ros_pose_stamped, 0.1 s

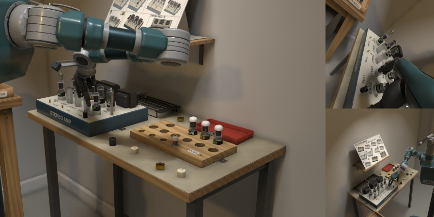R 391 -47 933, 17 -4 -99, 67 74 8, 88, tips 15 -5 124, 24 96 127, 6 99 125, -10 40 66, -21 40 60. Base. Camera -825 -877 1361, 87 38 -31, 40 -92 1
pose: {position: {x: 0.3909, y: -0.0468, z: 0.9325}, orientation: {x: 0.363, y: 0.928, z: 0.012, w: 0.085}}
gripper: {position: 0.0880}
thumb: {thumb_x: 0.0151, thumb_y: -0.0052, thumb_z: 0.1243}
index: {index_x: 0.0235, index_y: 0.0962, index_z: 0.1271}
middle: {middle_x: 0.0060, middle_y: 0.0994, middle_z: 0.1254}
ring: {ring_x: -0.0097, ring_y: 0.0400, ring_z: 0.0663}
little: {little_x: -0.0209, little_y: 0.0395, little_z: 0.0597}
base: {forward: 0.0000, left: 0.0000, turn_left: 0.000}

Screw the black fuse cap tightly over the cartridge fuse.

pose: {position: {x: 0.3886, y: -0.0552, z: 0.9451}, orientation: {x: 0.315, y: 0.947, z: 0.020, w: 0.053}}
gripper: {position: 0.0692}
thumb: {thumb_x: 0.0151, thumb_y: 0.0068, thumb_z: 0.1243}
index: {index_x: 0.0235, index_y: 0.0912, index_z: 0.1251}
middle: {middle_x: 0.0060, middle_y: 0.0874, middle_z: 0.1254}
little: {little_x: -0.0207, little_y: 0.0395, little_z: 0.0599}
